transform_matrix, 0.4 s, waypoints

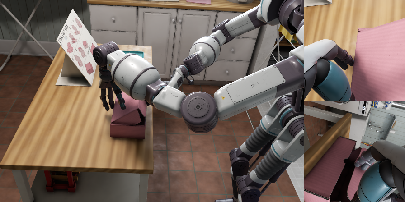R 594 -70 959, 93 -4 -36, 4 100 -1, 114, tips 21 -9 153, 29 124 155, 6 126 154. L 745 23 950, -33 45 -83, -49 67 56, 112, tips 21 9 153, 30 -123 155, 6 -125 154. Base. Camera 647 1052 1772, -4 -79 -61, -100 1 6
right matrix: -0.358 0.040 0.933 0.594 0.009 0.999 -0.039 -0.070 -0.933 -0.006 -0.359 0.959; gripper: 0.114; thumb: 0.021 -0.009 0.153; index: 0.029 0.124 0.155; middle: 0.006 0.126 0.154
left matrix: -0.810 -0.486 -0.328 0.745 -0.586 0.672 0.453 0.023 0.000 0.559 -0.829 0.950; gripper: 0.112; thumb: 0.021 0.009 0.153; index: 0.030 -0.123 0.155; middle: 0.006 -0.125 0.154
base: 0.000 0.000 0.000

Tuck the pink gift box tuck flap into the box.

right matrix: -0.435 0.039 0.899 0.603 0.014 0.999 -0.037 -0.072 -0.900 -0.004 -0.436 0.956; gripper: 0.113; index: 0.030 0.123 0.155; middle: 0.006 0.126 0.155
left matrix: -0.795 -0.514 -0.322 0.743 -0.607 0.674 0.420 0.024 0.001 0.530 -0.848 0.948; gripper: 0.111; index: 0.031 -0.120 0.155; middle: 0.006 -0.126 0.154
